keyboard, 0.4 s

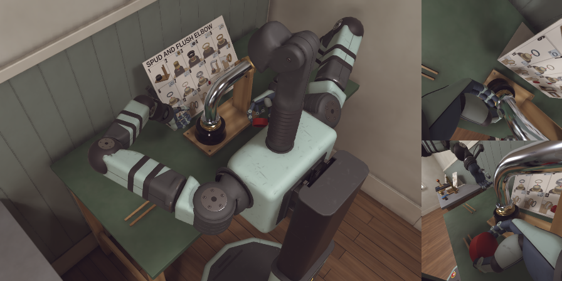R 179 1099 962, -7 48 -88, -94 25 21, 50, tips 13 7 105, 21 69 105, 5 71 105, -9 35 48. L -89 1042 946, 72 26 65, 24 -96 12, 15, tips 13 -24 104, 17 -53 105, 4 -51 105, -10 -52 102. Base. Camera 2013, 0 79 62, 100 0 0

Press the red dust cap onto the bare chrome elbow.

R> d49 r18 w79 k10 e11 l7 x15 L> d34 f17 w3 k21 q10 l15 x13 thumb 0 -5 0 index 0 6 0 middle 0 6 0 ring 0 6 0
